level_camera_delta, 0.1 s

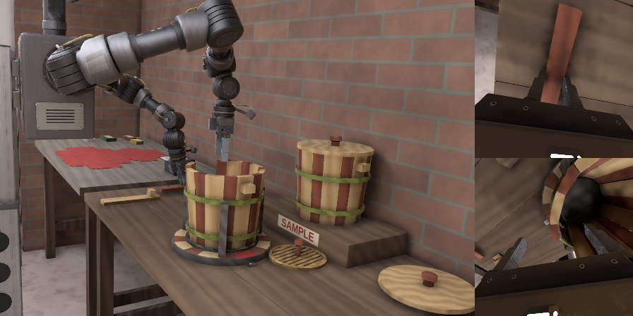R -35 275 1416, -1 100 -4, 19 -3 -98, 110. L -192 508 1879, 23 96 14, 53 0 -85, 32. Base. Camera 1311, 1 20 98, 100 -6 0

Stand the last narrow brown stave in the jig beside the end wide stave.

R494457519516484513500 L500468497499504498490
